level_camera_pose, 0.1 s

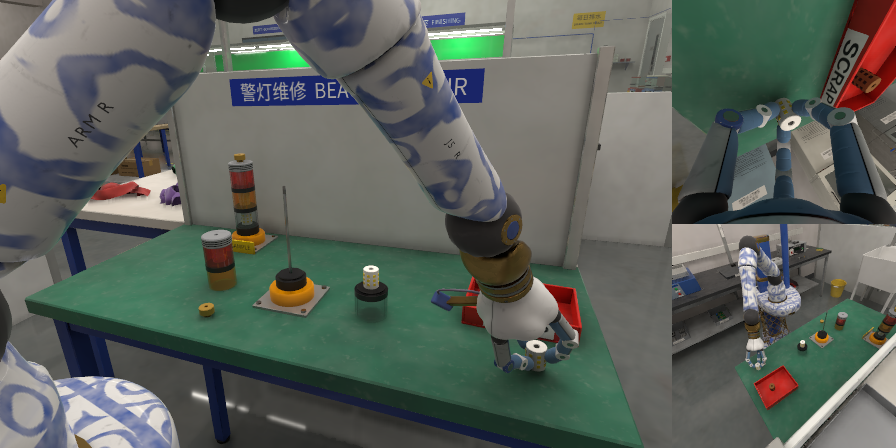R 255 357 464, 43 86 27, 73 -51 46, 20, tips 0 -14 146, 17 9 146, -18 10 146. Base. Camera 389, -1 33 94, 100 3 0
R564589366543586527573449546020t500500500i500500500m500500500 B500500500

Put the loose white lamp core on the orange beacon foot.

R562584367543586528572449547005t500507497i488494495m512493494
